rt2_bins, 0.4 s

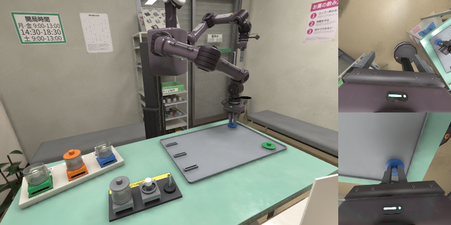R 465 -98 36, 1 0 -100, -85 52 0, 17. L 483 286 376, 0 0 -100, 0 -100 0, 110. Base. Camera 465 -1060 452, -37 86 -35, 93 38 -5

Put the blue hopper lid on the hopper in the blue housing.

0 92 90 158 128 128 128 235 128 128 128 128 128 128 0 128 128 128
